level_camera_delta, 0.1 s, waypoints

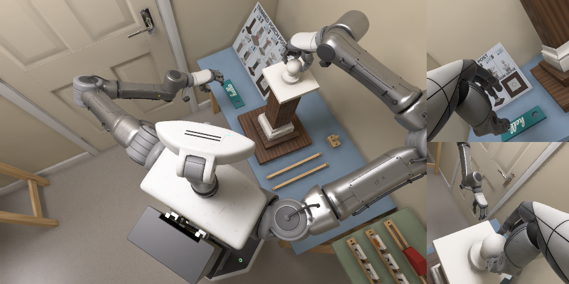R 211 789 575, 2 100 0, -80 2 60, 27, tips 14 20 134, 16 80 135, 7 47 75, -10 44 66. L -80 1137 725, 34 93 15, -85 37 -38, 54, tips 13 -16 134, 25 -86 135, 6 -86 135, -11 -86 131. Base. Camera 1997, -7 93 36, 100 8 0

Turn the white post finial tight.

R498500500501533500486t501513498i501488498m500500499r500500500 L500501501500500499499t500500500i500500500m500501500r500500500 B500500500
